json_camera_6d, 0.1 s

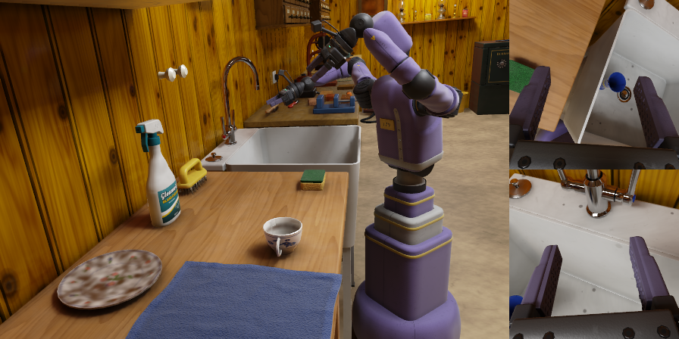R 71 -288 1722, -88 47 -5, -21 -30 93, 55. L 169 -281 1153, -68 62 40, -5 -58 81, 68. Camera 761, -9 -94 -33
{"right": {"position": [0.071, -0.288, 1.722], "rotation": [-0.418, -0.832, -0.365, -0.213, -0.301, 0.929], "gripper": 0.055}, "left": {"position": [0.169, -0.281, 1.153], "rotation": [-0.734, -0.532, -0.422, -0.049, -0.579, 0.814], "gripper": 0.068}}

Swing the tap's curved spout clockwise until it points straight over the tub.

{"right": {"position": [0.074, -0.329, 1.755], "rotation": [-0.439, -0.827, -0.351, -0.154, -0.316, 0.936], "gripper": 0.055}, "left": {"position": [0.169, -0.281, 1.154], "rotation": [-0.734, -0.532, -0.422, -0.049, -0.579, 0.814], "gripper": 0.068}}
